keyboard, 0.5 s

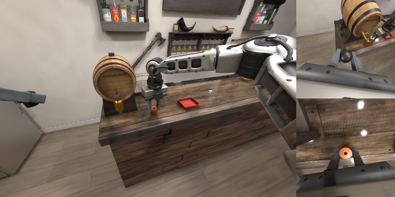R 30 314 393, 0 100 1, 92 -1 40, 36. L -274 123 195, 17 66 74, 97 1 -23, 32. Base. Head -17 33. Camera 350, 0 54 84, 100 0 0

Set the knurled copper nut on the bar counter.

R> d1 f2 z18 L> x10
